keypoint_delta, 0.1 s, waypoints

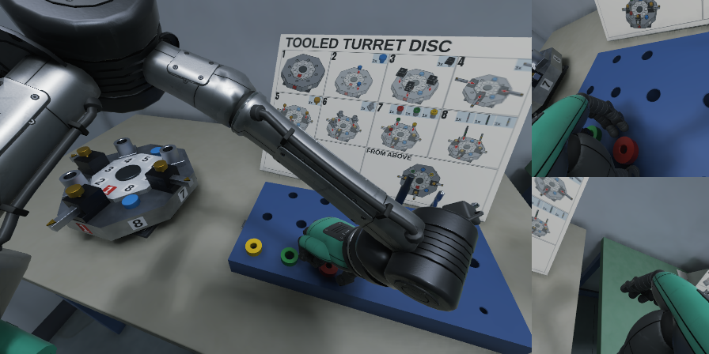R 473 81 86, -1 100 0, 67 0 74, 96, tips 15 -12 123, 21 106 124, 4 106 125, -13 107 122, -28 104 102. L 95 372 201, 0 100 0, 46 0 -89, 43, tips 15 -18 124, 24 -75 126, 6 -76 125, -10 -40 66, -21 -39 59. Base. Head 17 32. Camera 387, -3 64 77, 100 4 0

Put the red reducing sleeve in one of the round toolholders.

R500499500500501500500501500 L501500500495500504500500494t500495500i500504500m500505500r500500500l500500500 B500500500 E496500
